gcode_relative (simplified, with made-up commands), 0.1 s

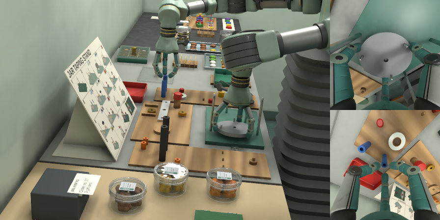R 624 -250 886, 0 1 -100, -17 98 1, 25, tips 0 -21 147, 18 10 147, -18 10 147. L 361 53 817, 0 0 -100, -29 -96 0, 112, tips 0 66 147, 54 -31 147, -55 -31 147. Base. Camera 496 1540 1462, 6 -92 -38, -99 -9 6

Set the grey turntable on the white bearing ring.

T1 G91 G1 X0.0 Y0.0 Z0.0 A0.0 B0.0 C0.0 S25.7
T2 G91 G1 X0.0 Y0.3 Z-1.7 A0.0 B0.0 C0.0 S96.9
